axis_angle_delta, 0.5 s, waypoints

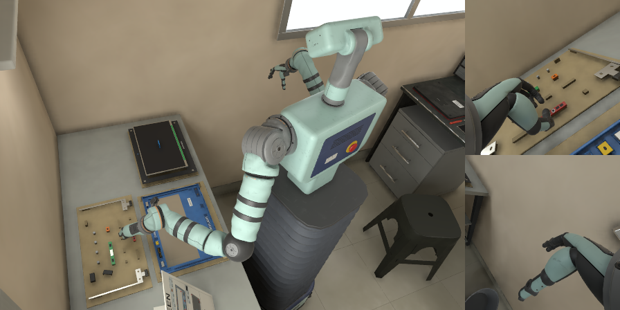R 467 -277 1062, 0 0 -100, 100 0 0, 81, tips 13 -10 103, 18 89 104, 3 90 105. L 225 591 854, 29 -7 -96, -26 -96 0, 6, tips 14 -26 91, 15 -52 92, 6 -37 62. Base. Camera -448 761 2005, 51 -45 -73, -59 -80 9

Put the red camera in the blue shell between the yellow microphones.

right position: 0.0 0.0 0.0
left position: 0.9 -0.4 -1.6; rotation: 0.66 0.15 0.73 0.1; gripper: 0.6; thumb: 0.0 0.0 0.0; index: 0.0 0.0 0.0; middle: 0.0 0.0 0.0
base: 0.0 0.0 0.0
